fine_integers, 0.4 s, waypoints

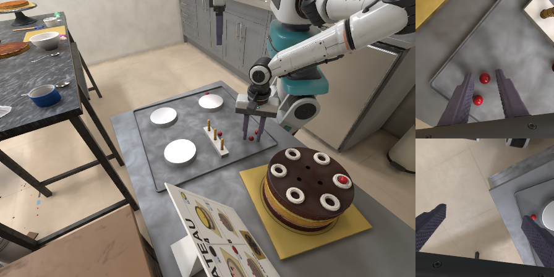R 373 -15 218, 0 0 -100, 0 100 0, 128. L 235 458 23, 0 0 -100, 98 -18 0, 38. Base. Camera 332 985 545, 9 -70 -71, -100 -8 -5
37252,-1534,21795,-5,-31413,3,12800,23525,45810,2264,24124,20103,23,3762,0,0,0

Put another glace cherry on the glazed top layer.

37224,-1497,21792,-4,-31413,4,12800,23525,45810,2664,24126,20105,29,1662,-14,-5,2
